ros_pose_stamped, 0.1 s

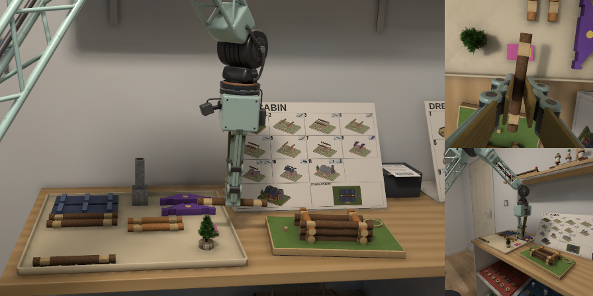R 569 -531 917, 0 3 -100, 99 -11 -1, 17. Base. Camera -664 -278 1355, 95 -17 -25, -17 -98 3
pose: {position: {x: 0.5689, y: -0.5307, z: 0.9168}, orientation: {x: -0.743, y: -0.669, z: -0.008, w: 0.011}}
gripper: {position: 0.0170}
base: {forward: 0.0000, left: 0.0000, turn_left: 0.000}

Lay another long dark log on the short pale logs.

pose: {position: {x: 0.5655, y: -0.5893, z: 0.9168}, orientation: {x: -0.751, y: -0.660, z: -0.003, w: 0.002}}
gripper: {position: 0.0103}
base: {forward: 0.0000, left: -0.0001, turn_left: 0.000}
